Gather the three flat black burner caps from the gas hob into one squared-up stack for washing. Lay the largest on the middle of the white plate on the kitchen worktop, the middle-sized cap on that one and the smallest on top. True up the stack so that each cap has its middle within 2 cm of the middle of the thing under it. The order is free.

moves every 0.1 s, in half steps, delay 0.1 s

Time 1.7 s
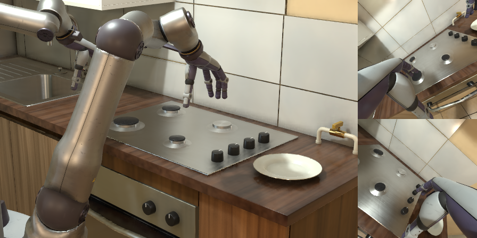C518 R515616647500600500564500576105t516488636i528615637m506616638r482616634 L432614683499600500436499423105t517512636i528385637m505384638r482384634

hold
Lm500501500
Lm500519500r501510502
Lm500542495r504541499
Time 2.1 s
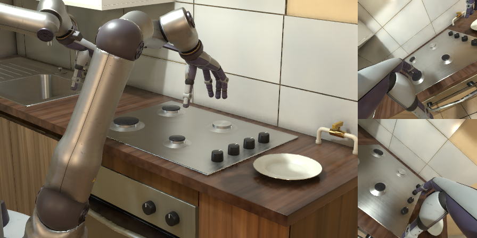C518 R515616647500600500564500576105t516488636i528615637m506616638r482616634 L432614683499600500436499423105t517512636i528385637m506385638r482384634

Lm500564476r506569479
Li500501500m500559461r505568459
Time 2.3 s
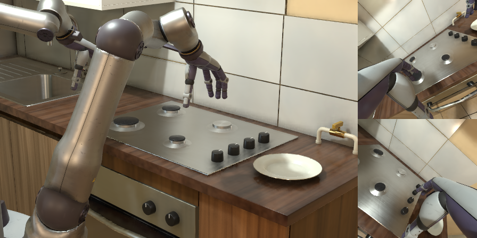C518 R515616647500600500564500576105t516488636i528615637m505616638r482616634 L432614683499600500436499423095t517512636i528385637m506415636r485411636

Lr503541464
Lm500513482
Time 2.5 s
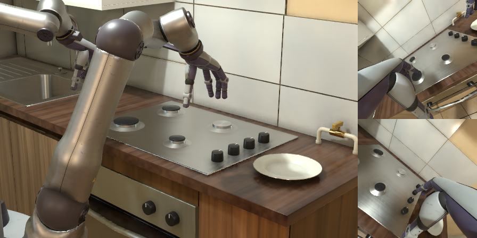C518 R515616647500600500564500576105t516488636i528615637m505616638r482616634 L432614683499600500436499423074t517512636i528386637m505457609r489460607

Lr500505490
Li500501500r500503491
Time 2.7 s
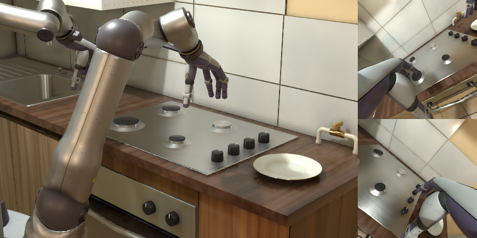C518 R515616647500600500565500576105t516488636i528615637m506616638r482616634 L432614683499600500436499423071t517512636i528386637m505463600r489467597

L507504510503502502500t500495501i499508501
L519512529508506503500
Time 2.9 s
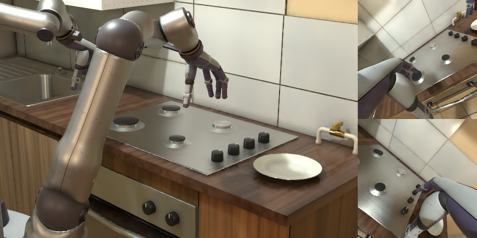C518 R515616647500600500564500576105t516488636i528615637m505616638r482616634 L432614684499600500436500423070t517512636i528387637m505463599r489469590

L535520548512508507500t500494501
L545524563517510507500t500495501i500503501m500501499
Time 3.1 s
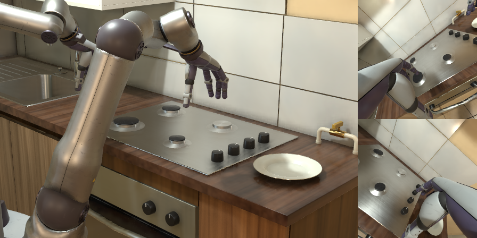C518 R515616647500600500565500576105t516488636i528615637m505616638r482616634 L434616688498600503434501425063t517508637i528393638m506463599r489469589

L554528575520514510500t500489502i499510502m500502496r500501496
L555530580523514509500t500499500i500501500m500500499r500500499
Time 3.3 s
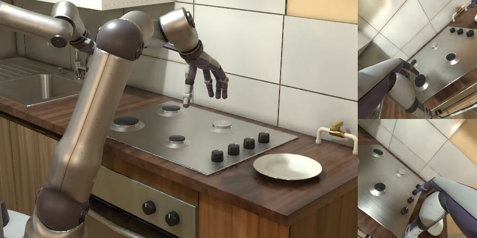C518 R515616647500600500565500576105t516488636i528615637m506616638r482616634 L440619696494599510431503428058t517505637i527395639m506464599r489469588

L557532581523514509500t500494501i500506500m500501498r500500498
L557532581523514509500t500489501i499511500m500502495r500501495
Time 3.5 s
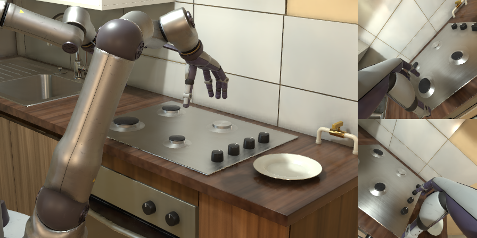C518 R515616647500600500565500576105t516488636i528615637m505616638r482616634 L446622705491598518427506432053t517501638i527399639m506464597r489470586

L557532581523516509500t500503499i501496499m500499502r500500502
L557532581524516508500i501491499
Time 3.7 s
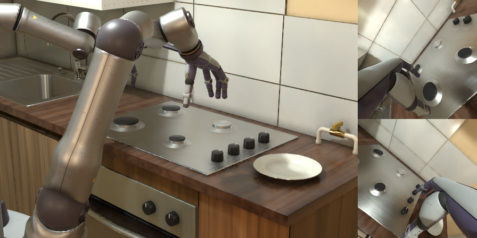C518 R515616647500600500565500576105t516488636i528615637m505616638r482616634 L452626714488596526423508437042t517495639i526406640m505466594r489470584

L556532583524514508500t500509498m500498504
L557532584523514509500
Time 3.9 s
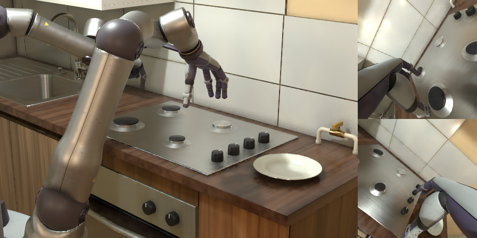C518 R515616647500600500565500576105t516488636i528615637m506616638r482616634 L456628721487594533420509441053t517500638i527398639m505464597r489470587

L558532583523516509500
L557532581524516508500
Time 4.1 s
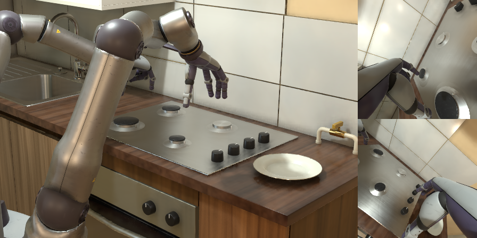C518 R515616647500600500565500576105t516488636i528615637m506616638r482616634 L463633733485589543415510448058t517504637i527394638m505463598r489470588

L556532583526516509500
L557532584525514511500
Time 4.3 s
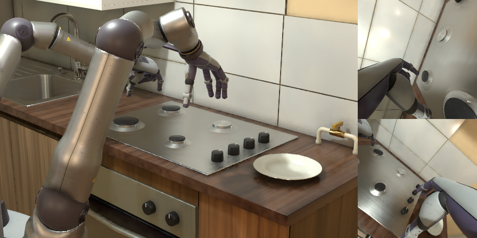C518 R515616647500600500565500576105t516488636i528615637m506616638r482616634 L469636742484585551412512454058t517504637i527394638m506463598r489470588

L555532580525516511500
L552530575527518510500
